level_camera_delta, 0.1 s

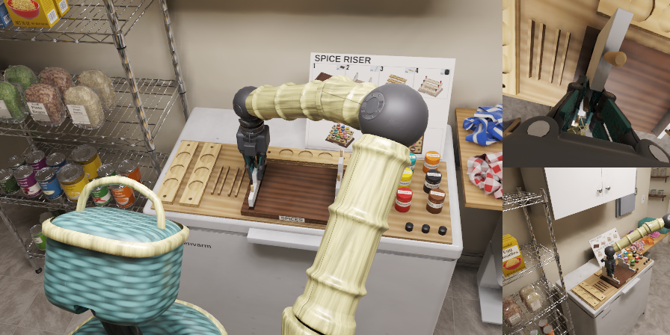R -66 979 1033, 0 100 -1, 98 0 -22, 11. Camera 1077, -6 68 73, 100 8 0

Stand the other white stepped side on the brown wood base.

R500503500500500500489
